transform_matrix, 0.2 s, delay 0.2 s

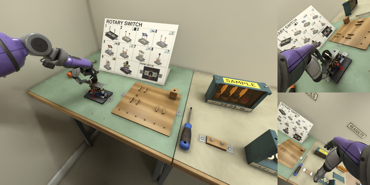R 415 -64 425, 0 0 -100, 100 0 0, 96, tips 15 -12 123, 21 106 124, 4 106 125, -13 107 122. L 481 428 66, 4 -2 -100, -91 41 -5, 7, tips 19 -32 106, 18 -63 108, 6 -45 63, -10 -43 56. Base. Head 25 42. Camera 181 35 394, 67 31 -67, 42 -91 0
right matrix: -0.001 1.000 -0.001 0.415 1.000 0.001 -0.001 -0.064 -0.001 -0.001 -1.000 0.425; gripper: 0.096; thumb: 0.015 -0.012 0.123; index: 0.021 0.106 0.124; middle: 0.004 0.106 0.125; ring: -0.013 0.107 0.122
left matrix: -0.412 -0.910 0.043 0.481 -0.911 0.412 -0.018 0.428 -0.001 -0.047 -0.999 0.066; gripper: 0.007; thumb: 0.019 -0.032 0.106; index: 0.018 -0.063 0.108; middle: 0.006 -0.045 0.063; ring: -0.010 -0.043 0.056
base: 0.000 0.000 0.000
head: 0.436 0.734

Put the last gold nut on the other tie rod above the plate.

left matrix: -0.416 -0.908 0.043 0.481 -0.909 0.416 -0.018 0.428 -0.002 -0.046 -0.999 0.068; thumb: 0.018 -0.031 0.107; middle: 0.006 -0.044 0.071; ring: -0.010 -0.040 0.064
